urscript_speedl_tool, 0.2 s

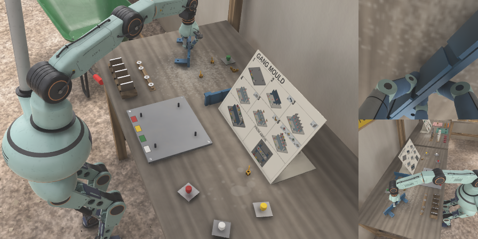R 53 1032 1561, 7 99 11, -99 8 -10, 7, tips 0 -3 148, -1 14 140, -12 13 141. Base. Camera 1076, 0 70 71, 100 0 0

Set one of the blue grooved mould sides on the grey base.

speedl(in_tool([0.088, 0.020, -0.077, 0.00, 0.03, 0.54]), a=5)
rq_move(204)
set_thumb([0.000, 0.000, -0.005])
set_index([0.000, 0.000, 0.000])
set_middle([0.004, -0.003, -0.005])
set_base([0.000, 0.000, 0.00])
